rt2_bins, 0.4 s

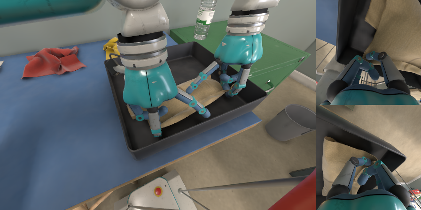R 266 -287 39, -26 0 -97, -91 33 25, 0, tips 0 0 117, -17 0 79, 0 11 124, -98 0 107. L 249 -81 42, -26 0 -97, 91 -33 -25, 0, tips 0 2 118, -17 0 79, 0 -10 124, -97 0 107. Base. Head -26 52. Camera 144 -33 254, 56 -27 -78, -44 -90 0

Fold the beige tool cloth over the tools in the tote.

0 128 128 126 129 130 128 255 128 128 128 128 128 128 128 128 128 128 128 128 128 128 126 128 128 128 255 128 128 128 128 128 128 128 128 128 128 128 128 128 128 128 128 128
